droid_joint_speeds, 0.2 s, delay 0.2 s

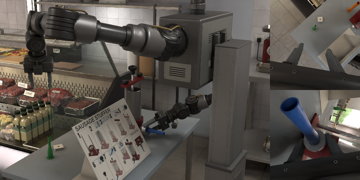R joints -17 26 -24 100 -20 -3 75, 372 -134 54, 63 66 -41, -5 56 83, 54. L joints 121 61 -122 99 -62 18 -98, 550 416 412, 24 -28 -93, -76 -65 0, 60. Torso joints 935. Base. Camera -587 1459 842, 52 -80 -29, -84 -54 0

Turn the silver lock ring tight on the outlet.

[0.00, 0.03, -0.15, 0.21, 0.23, -0.48, -0.25, 0.38, 0.00, 0.02, 0.00, 0.01, 0.00, 0.00, -0.01, 0.46, 0.003, 0.000, 0.000, 0.00]
